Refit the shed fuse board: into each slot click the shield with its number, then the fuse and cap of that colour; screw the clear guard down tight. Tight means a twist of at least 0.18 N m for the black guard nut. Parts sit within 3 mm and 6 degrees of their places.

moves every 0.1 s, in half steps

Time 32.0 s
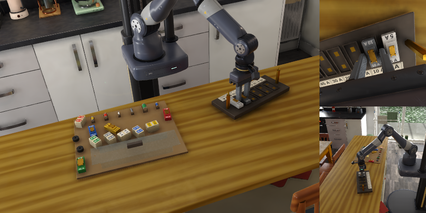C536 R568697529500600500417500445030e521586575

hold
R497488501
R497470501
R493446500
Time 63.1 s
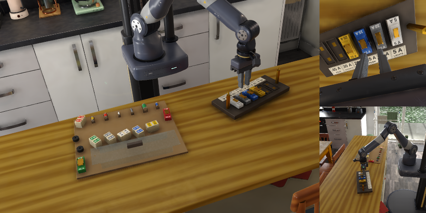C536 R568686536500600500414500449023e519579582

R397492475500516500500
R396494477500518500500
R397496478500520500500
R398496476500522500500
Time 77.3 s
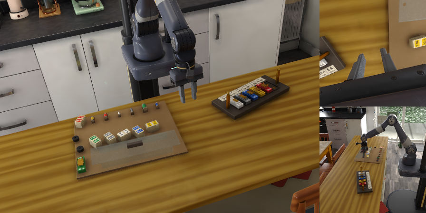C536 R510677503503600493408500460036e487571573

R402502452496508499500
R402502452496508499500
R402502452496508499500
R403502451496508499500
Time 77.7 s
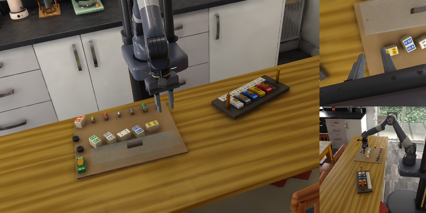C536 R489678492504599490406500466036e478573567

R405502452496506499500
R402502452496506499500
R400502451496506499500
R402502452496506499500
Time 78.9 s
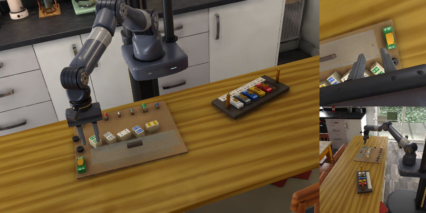C536 R425683459505599484403501475036e447604546

R439538472
R462538482
R482532491
R494520498
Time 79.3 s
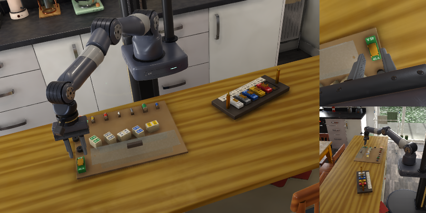C536 R416691454505599484403501476036e441619542

R499508502
hold
hold
hold
hold
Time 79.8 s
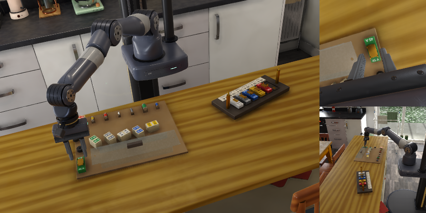C536 R416693454504599484403500476036e441619542

R503498502
R505498503
hold
hold
hold
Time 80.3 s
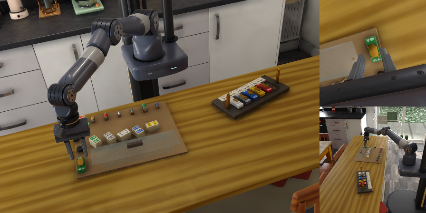C536 R416693454504599484403500476036e442619542

R500508500
R499520497
R501526498
R502524501497500501500
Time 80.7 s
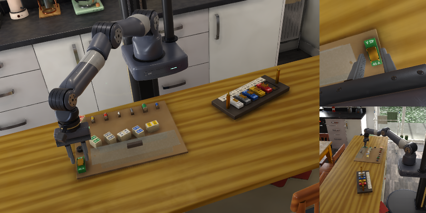C536 R416697453504599483403500476036e441622541

R501520503
R499510502
R499506502
R501502503
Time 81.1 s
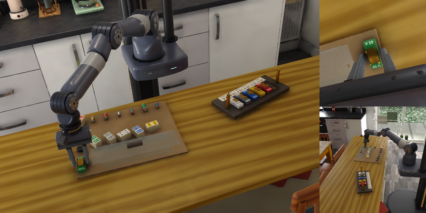C536 R416700454504598483403500476036e441622541

R501500503
hold
R501498503500500500464
hold
hold
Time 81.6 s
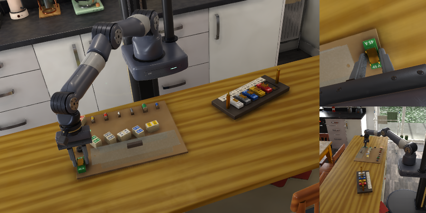C536 R416700454504598483403500476026e441622541

hold
hold
hold
R500478500
R502458501
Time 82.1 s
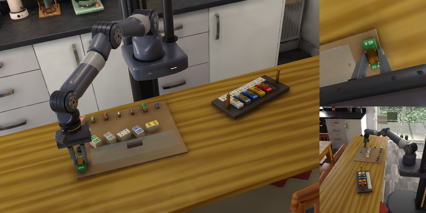C536 R416697453504598483403500476025e441622541

R512440508
R525432516
R551436528
R575450539500498500500
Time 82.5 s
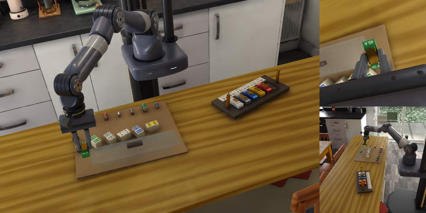C536 R424685458504598482403500476025e445608545

R589462547
R593472551500498500500
R597482552501496498500
R596488551503496499500
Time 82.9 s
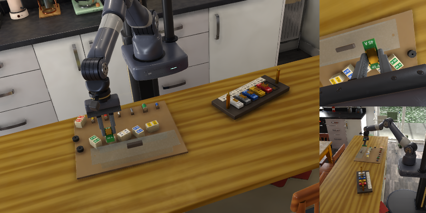C536 R445680469505598483404500473025e456589553

R596490551502496501500
R597490552500494500500
R597492552501494498500
R595492553501494498500
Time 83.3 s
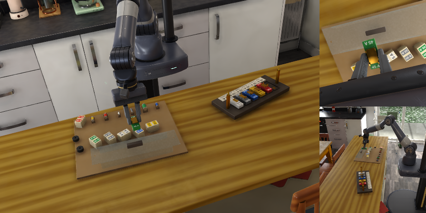C536 R466678480505598483405499470025e467579561

R595492553500494500500
R596492551500492500500
R597494552501492498500
R596494551501492498500
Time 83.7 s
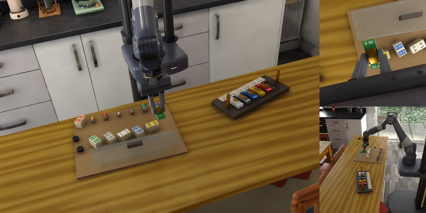C536 R488677491506598484407499465025e476572569

R597492552500492500500
R596492551500492500500
R596494551501492498500
R596494551499492497500
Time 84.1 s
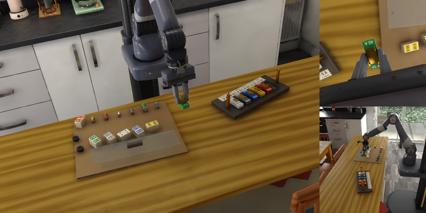C536 R509676502506598484409499459025e485568576

R596492551499492497500
R595492553501492498500
R595494553500494500500
R596494551500494500500
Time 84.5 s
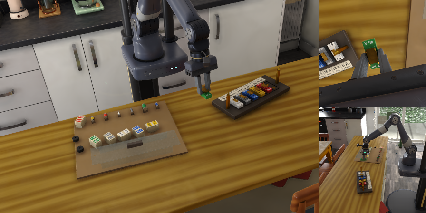C536 R531675514507598484411499454025e493567582

R596492551501492498500
R593492551501492498500
R595492553501494498500
R596494551500494500500
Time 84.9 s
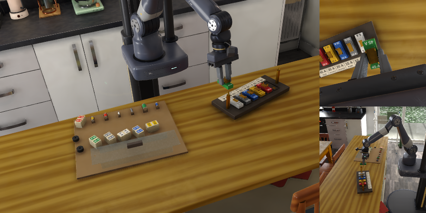C536 R552673525508598485414500450025e501567586

R596494551500494500500
R594494550
R593494551501496498500
R593498551
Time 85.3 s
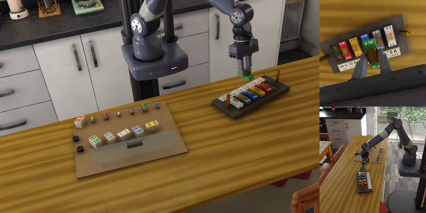C536 R574672536508599485415499447025e512570590

R594502550499496497500
R592508549
R590520549
R585534546
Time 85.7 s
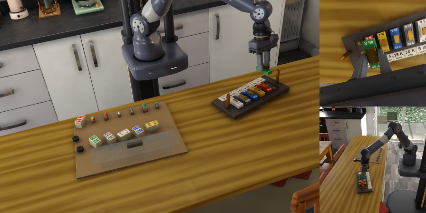C536 R595676547509598485416499446025e523577592

R565548536
R541556525
R520550513
R508538505
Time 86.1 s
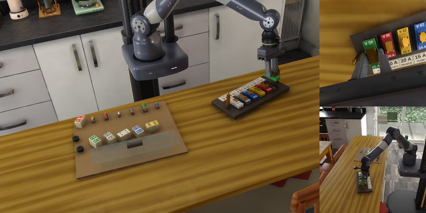C536 R603687551509598485416500446025e533585593

R501522503
R497510501
hold
hold
R497498501
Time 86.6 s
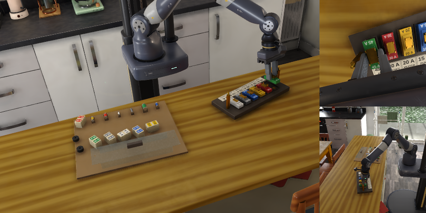C536 R603690551510598485416500446025e534587592

hold
hold
hold
R497498501
R496498499
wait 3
R497510501500498500500
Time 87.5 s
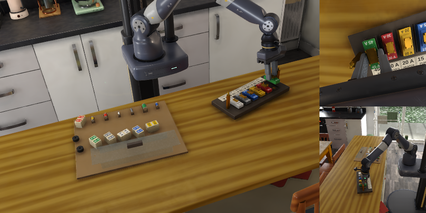C536 R603690551510598485416500446025e534586592

R494522501
R496524499
R497520501
R499516502
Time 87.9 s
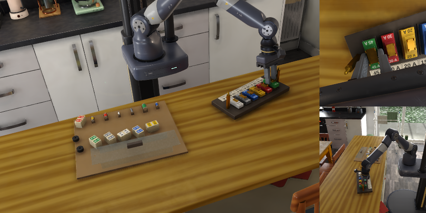C536 R603695551510598485417500445025e536589591

R499510502
R497506501
R497506501
hold
